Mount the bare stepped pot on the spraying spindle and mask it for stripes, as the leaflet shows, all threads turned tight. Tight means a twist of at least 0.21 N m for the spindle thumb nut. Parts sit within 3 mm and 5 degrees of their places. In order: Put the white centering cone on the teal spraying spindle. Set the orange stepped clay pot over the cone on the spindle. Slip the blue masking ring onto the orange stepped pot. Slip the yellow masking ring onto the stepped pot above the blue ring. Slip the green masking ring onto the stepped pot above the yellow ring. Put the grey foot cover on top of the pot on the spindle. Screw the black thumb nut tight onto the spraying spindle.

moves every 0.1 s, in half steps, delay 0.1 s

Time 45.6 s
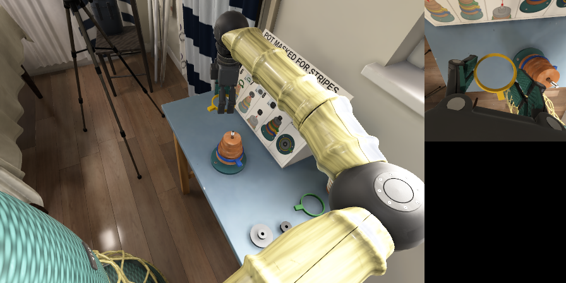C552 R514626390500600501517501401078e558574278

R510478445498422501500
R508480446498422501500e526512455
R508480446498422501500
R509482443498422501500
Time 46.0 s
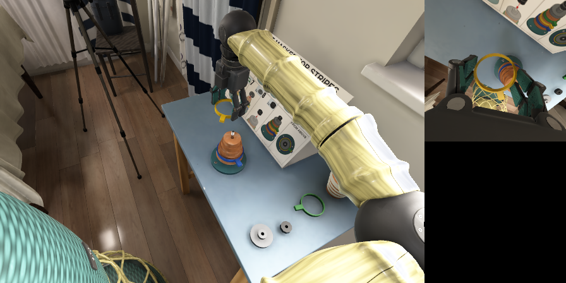C552 R516621378500600501570500429078e564575268

R508488441498422501500
R509512434500426500500
R511536433501434502500e530540440
R509564452499460503500e523550459
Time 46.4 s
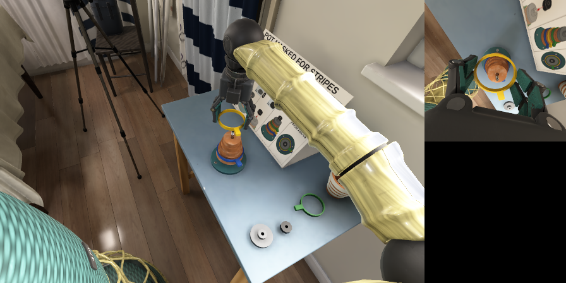C552 R519621364501600501598500479078e569577256

R503582477498486501500e512546483
R499572494e506536495
R497546499e503524501
R500524500
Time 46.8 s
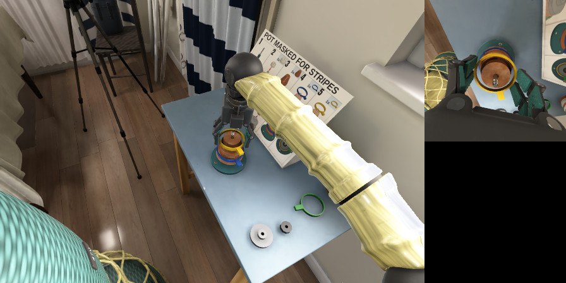C552 R520637359500600500600500491078e573588251

R500512500
hold
R498502501
R498500501
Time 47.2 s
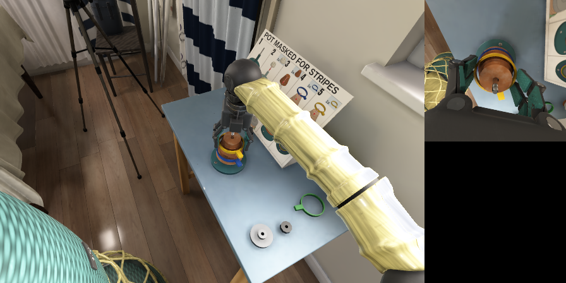C552 R520639359500600501600500491078e573589250

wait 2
R500502500
R501506502
R501510502
R500510500
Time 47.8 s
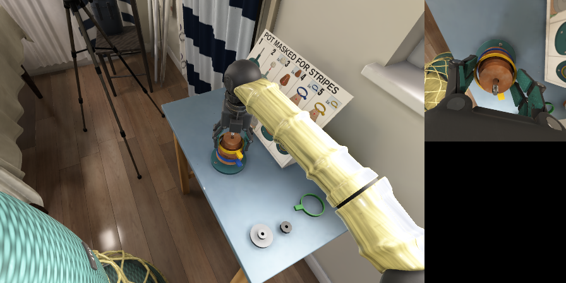C552 R520640359500600501600500491078e573589251

R500510500
R500510500
R500510500
R498510501
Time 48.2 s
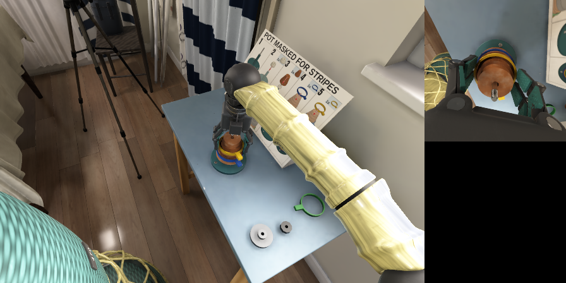C552 R520642359500600501600500491078e573590250

R498510501
R500510500
R499508498
R499508498
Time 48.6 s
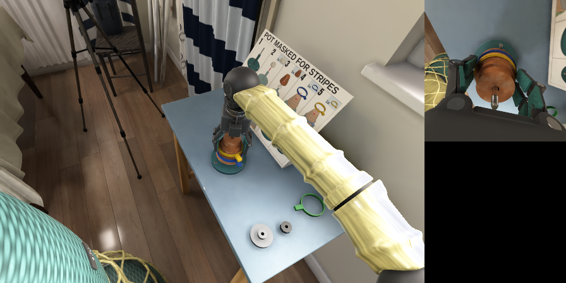C552 R520644359500600501600500491078e574592251

R500510500
R500500500
hold
hold
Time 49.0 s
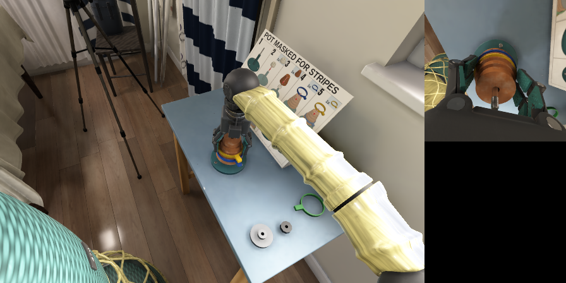C552 R520645359500600501600500491078e574592250

hold
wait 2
R498500501500500500520
hold
hold
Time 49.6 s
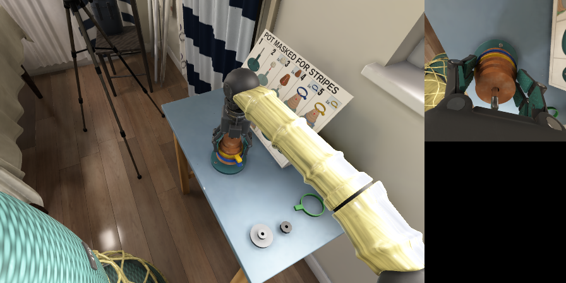C552 R520645359500600501600500491087e574592250

hold
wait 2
R500492500
R500480500
R500456500
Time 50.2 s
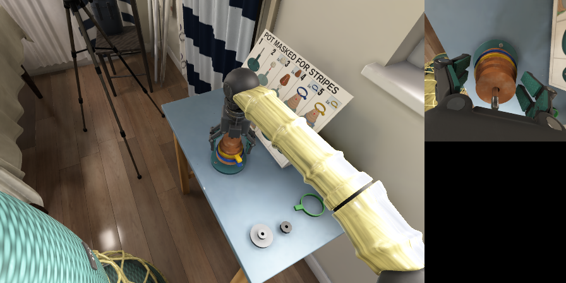C552 R520644359500600501600500491098e574591250

R504434498
R517414490498506501500e499458487
R536406477498516501500e502456471
R564432457500538500500e510468440
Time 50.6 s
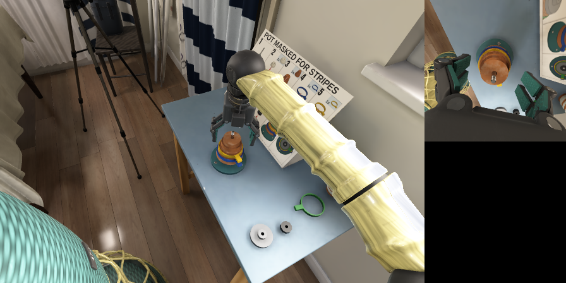C552 R521631358500600500599500489098e573584249

R585470441499558498500e516486420
R597500434497568499500
R597516434498572501500
R595524433499574498500
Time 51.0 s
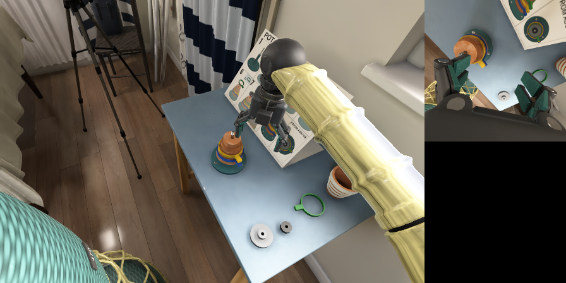C552 R539622347500600500588500452098e577580233

R596524432499574498500e508514417
R595524434497572499500e506520422
R594530435497572499500
R588542438499572498500
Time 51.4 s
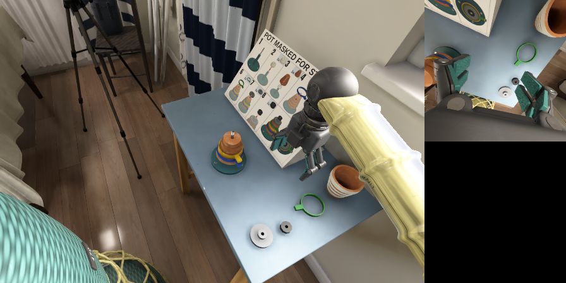C552 R564628331499600500541500409098e579583209

R580554444499570498500
R562570458499560498500
R540578473499546498500e501536469
R518564487499528498500
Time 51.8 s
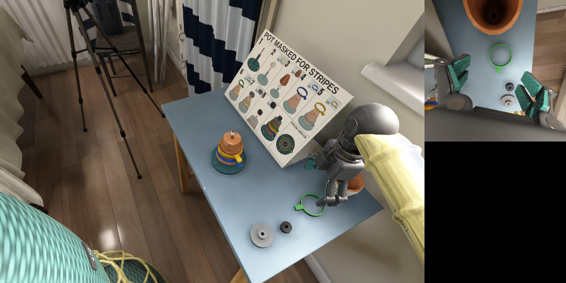C552 R580642320499600500493500400098e579589199

R505544496499512498500
R498524501
R498512501
hold
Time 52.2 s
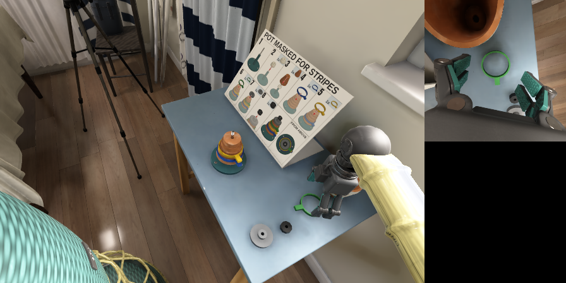C552 R581650319500600500483500401098e579592198

hold
hold
hold
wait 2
R500510500
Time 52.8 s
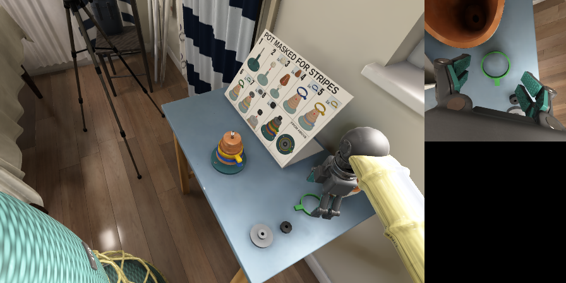C552 R581651319500600500484500401098e579592198

R500522500
R502536499
R502542499
R501534497
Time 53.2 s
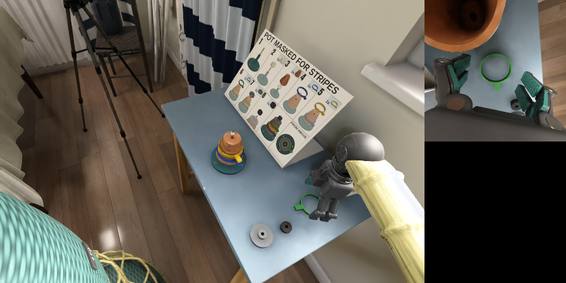C552 R582658319500600499484500401098e580595198

R499520498
R500508500
hold
hold
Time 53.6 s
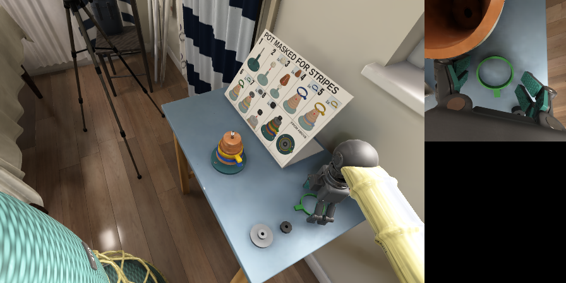C552 R582661318500600500484500401098e580596198

R498498501500500500461
hold
hold
R500500500
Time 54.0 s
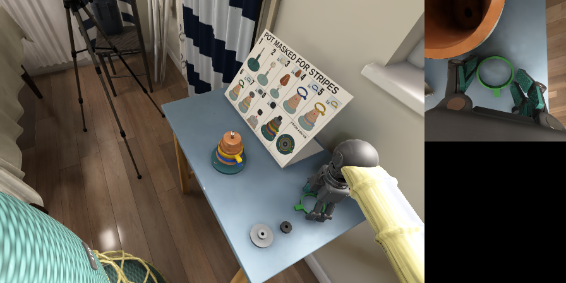C552 R582660318500600500484500401070e580596198

hold
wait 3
R498494501
R498482501
R494456505500498500500e499488498
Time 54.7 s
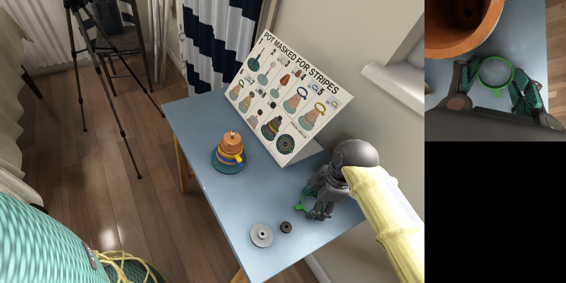C552 R582660318500600500484500401070e580595198

R483432512500490500500e500480509
R461420526500468500500e500468524
R440418543501446502500e500462539
R426428554500432500500e501468555
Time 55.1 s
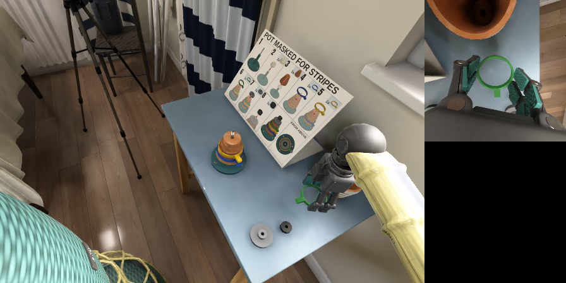C552 R578647321500600500496500400070e580591200

R418442557500424500500e500478564
R415450559501420502500e498480569
R415452559501422502500e496478572
R414450561500422500500e494480578
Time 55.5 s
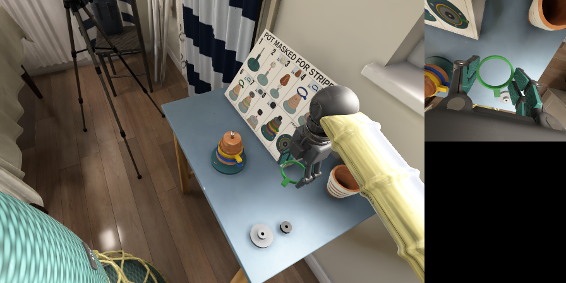C552 R558632335500600500557500417070e579583218

R414452561500422500500
R414452561501422502500
R413456560501422502500
R409470561501426502500e481490588
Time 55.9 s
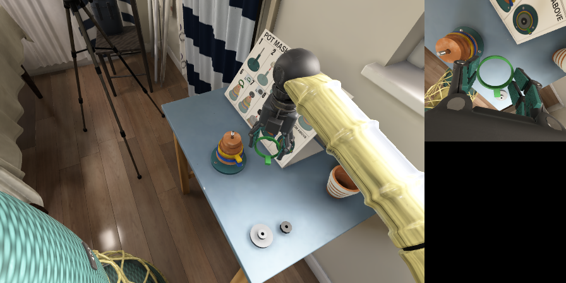C552 R538621348500600500593500464070e576578236

R411494560501434502500e480502586
R433536546500456500500e486520566
R460568527500480500500e497540537
R483566512
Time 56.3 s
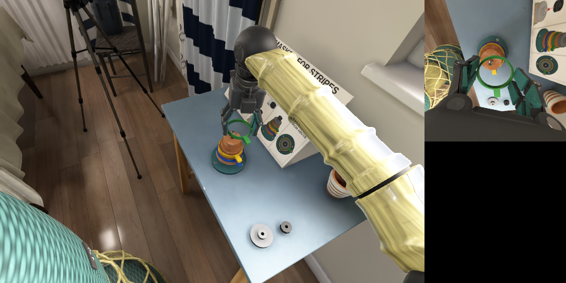C552 R521624359500600499600500506070e572582251

R495548502
R499526498
R499514498
hold
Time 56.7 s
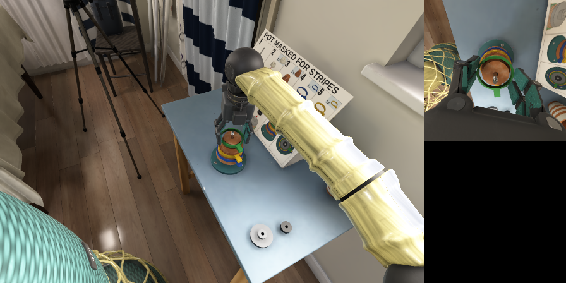C552 R520633359500600500600500506070e573586251

hold
hold
hold
hold
R500502500500498500500
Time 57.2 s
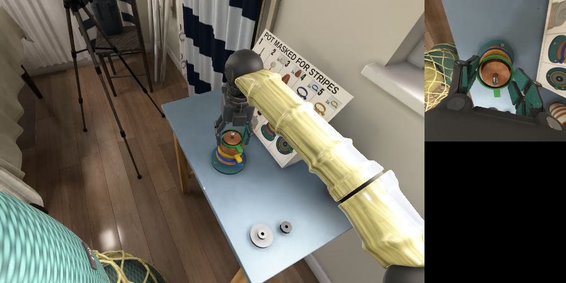C552 R520634359500600500600500506070e573586251

R502506499
R502510499500498500500
R500510500
R500510500
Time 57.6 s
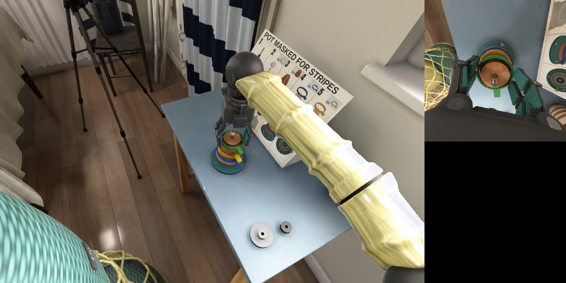C552 R520635359500600500600500508070e573587251

R500510500
R500510500
R498510501
R498510501
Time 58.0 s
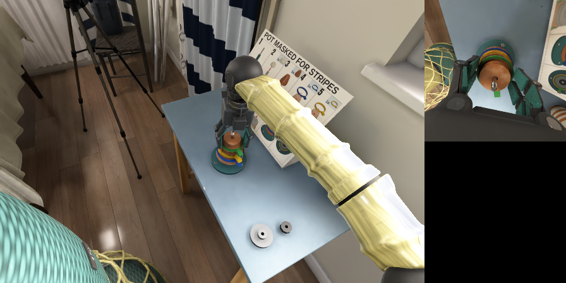C552 R520638359500600500600500508070e573588251

R500510500
R500510500
R500510500
R500510500
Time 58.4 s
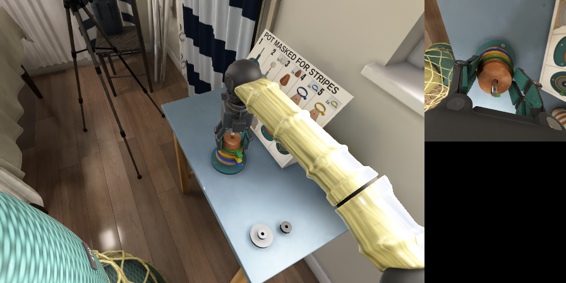C552 R520640359500600500600500508070e573589251

R500500500
hold
hold
hold
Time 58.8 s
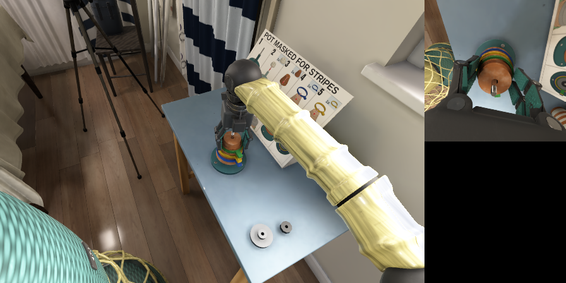C552 R520640359500600500600500508070e573589251

hold
hold
R498500501500500500520
hold
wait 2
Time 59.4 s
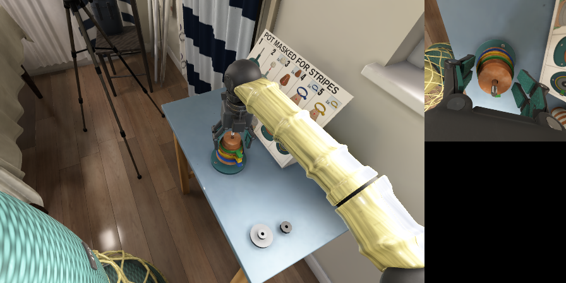C552 R520640359500600500600500508090e573589251

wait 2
R500492500
R501480497
R504456489
R508440474500506500500
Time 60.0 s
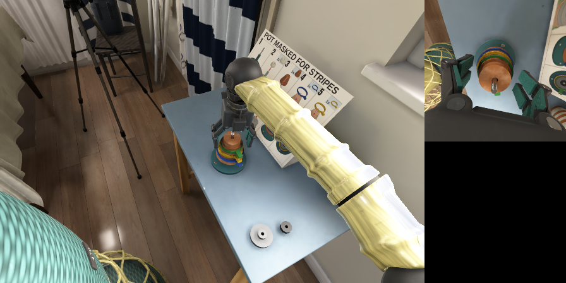C552 R520637359500600500600500508090e573586250

R517452437500524500500
R528480402500540500500e522494400
R534508386500550500500e524512384
R533528384498554501500
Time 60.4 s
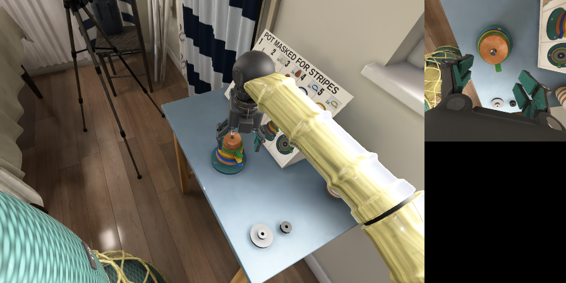C552 R524628346500600501600500491090e576582237

R532536387498556501500
R531538385498558501500
R533536384498556501500e498520371
R532538387498554501500e492526372
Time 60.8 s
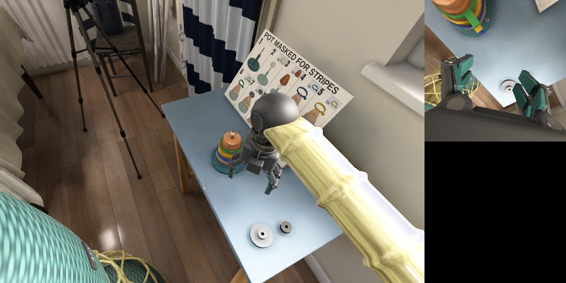C552 R532635321500600501587501451090e579585209

R528542397498550501500e486528388
R524546414497542499500
R515546447497526499500
R506540475498512501500
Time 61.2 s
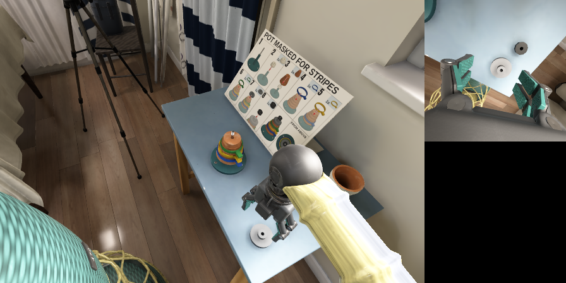C552 R539644299500600501563501422090e577591184

R501526493
R499512498
R500504500
hold
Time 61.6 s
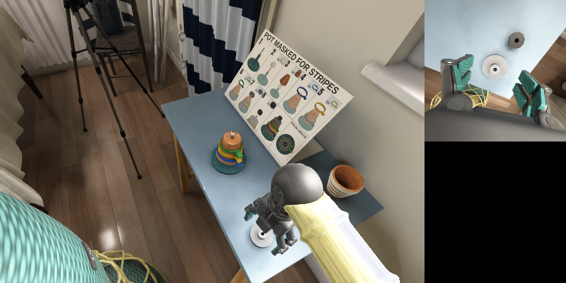C552 R540651295500600501558501419090e576593180

hold
hold
R498500501
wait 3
R500510500
R498520501
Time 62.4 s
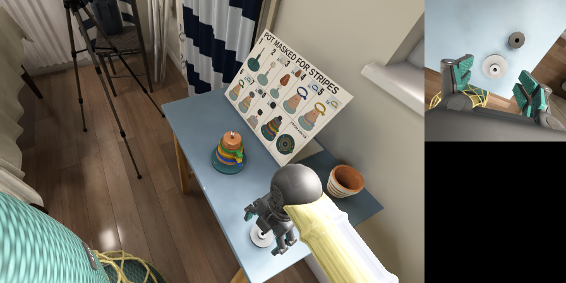C552 R540651295500600500558500419090e576593180

R497532499
R497538499e501524502
R497532499
R498520501
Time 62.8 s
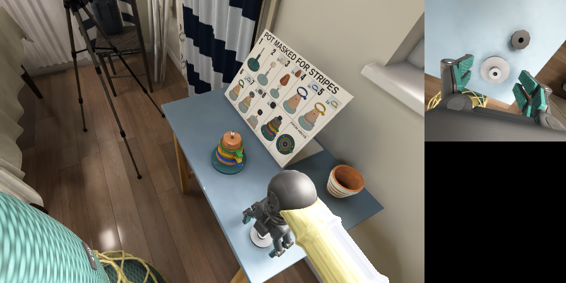C552 R540658295500600500559500419090e577598180

R498508501
hold
R500500500499500498460
hold
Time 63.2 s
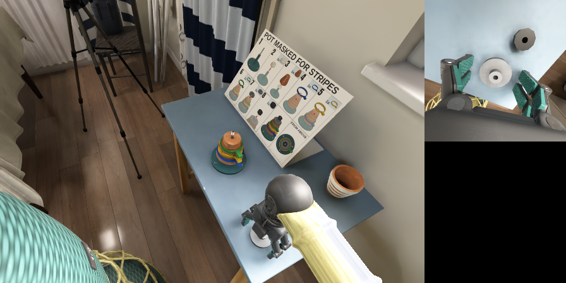C552 R540660295500600500558500419090e577598180

hold
hold
hold
hold
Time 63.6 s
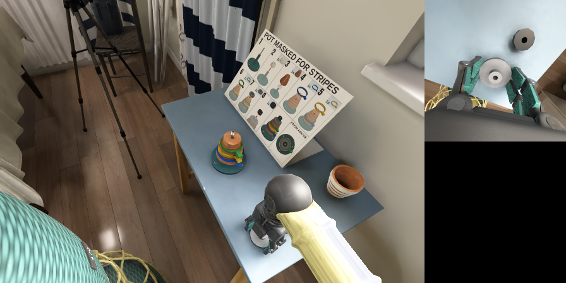C552 R540660295501600500559500419060e577598180

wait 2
R500492500
R498480501
R498456505
R496434515
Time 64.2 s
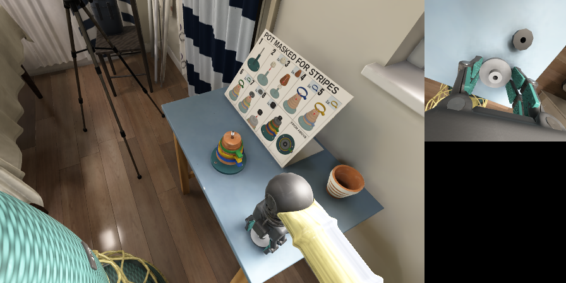C552 R540658295500600500558500419060e577597180

R491418537499494503500e507464543
R484410560499488503500e510460570
R478418582500484500500e512460593
R473430596500484500500e510460608
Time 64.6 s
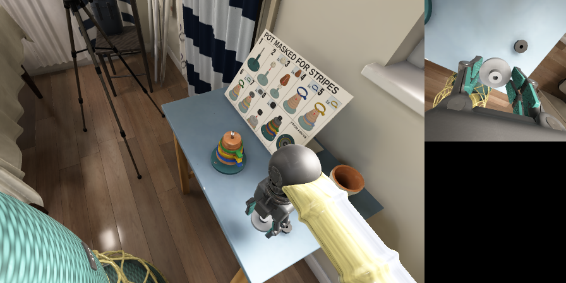C552 R537639305500600500563500423060e579587195

R471442601500484500500e504462615
R471448606500482500500e499466617
R469452606502482499500e493472615
R469452606502484499500e487472611
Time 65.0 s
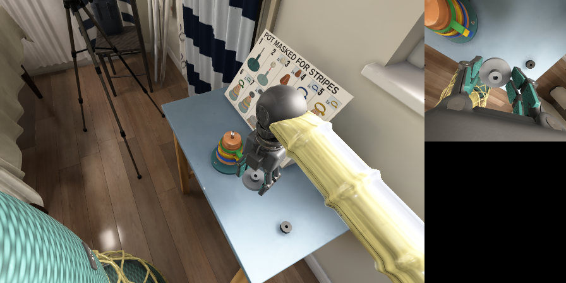C552 R530626328499600499573500432060e578579221

R469450606502484499500e482472609
R470454604502484499500e478476605
R472478597503486501500
R476504581503492501500
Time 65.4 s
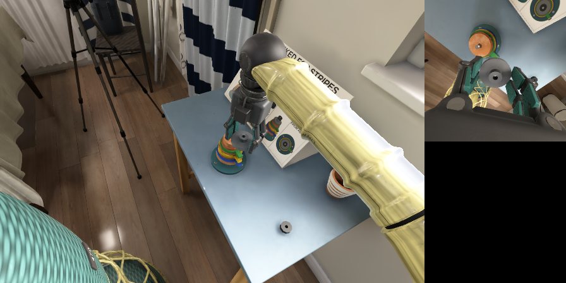C552 R524617348500600499580500440060e574574239

R487524548502496499500
R495534518
R501526502
R502514499
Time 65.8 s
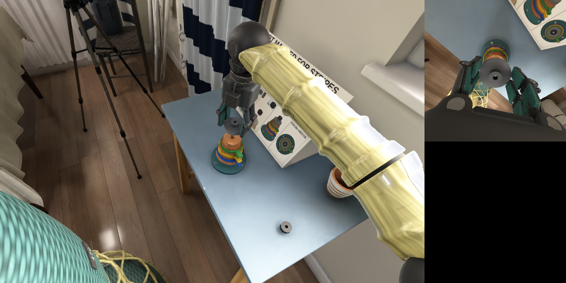C552 R520621360500600500583500444060e571576251

R500506500
hold
hold
hold
hold
